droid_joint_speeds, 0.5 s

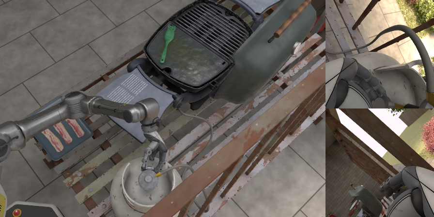R joints 52 50 -4 129 -108 58 -70, 483 -45 675, 0 100 -7, 100 0 0, 104, tips 9 -10 133, 25 112 135, 7 113 135, -11 113 131. L joints 40 54 -9 98 98 -86 85, 653 264 407, -25 -92 -30, -69 -5 72, 47, tips 13 -16 134, 25 -79 135, 7 -81 136, -11 -47 60. Torso joints 670. Camera 659 -199 1747, 1 48 -88, 100 7 6

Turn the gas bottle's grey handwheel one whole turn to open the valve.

[0.00, 0.00, 0.00, 0.00, 0.00, 0.00, 0.00, 0.00, 0.000, 0.000, 0.000, 0.000, 0.000, 0.000, 0.000, 0.000, 0.000, 0.000, 0.000, 0.000, 0.00, 0.00, 0.00, 0.00, 0.00, 0.00, 0.00, 0.40, -0.003, 0.013, 0.000, 0.000, -0.023, 0.000, 0.000, -0.018, 0.001, 0.000, 0.005, 0.014, 0.000]
